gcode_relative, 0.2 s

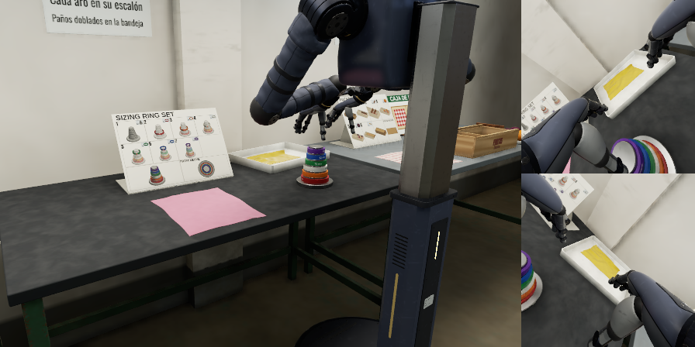R 429 -256 191, 9 2 -100, 96 26 9, 96, tips 15 -12 123, 21 106 124, 4 106 125, -13 107 122, -27 101 104. L 404 -77 190, 8 0 -100, -100 1 -8, 96, tips 15 12 123, 21 -105 125, 4 -106 125, -13 -107 122, -27 -101 104. Base. Camera -643 935 453, 77 -57 -28, -59 -81 1

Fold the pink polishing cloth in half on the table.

T1 G91 G1 X0.3 Y0.0 Z0.0 A0.0 B0.0 C0.0 S95.9
M100 (base) -0.2 0.0 2.3
